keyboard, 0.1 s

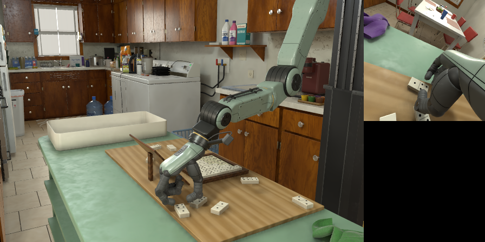R -3 413 812, 6 99 -15, -95 1 -30, 16, tips 22 31 129, 23 81 131, 8 52 89, -13 48 80. Camera 446, 0 22 98, 100 0 0

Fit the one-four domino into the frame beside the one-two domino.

> f4 s1
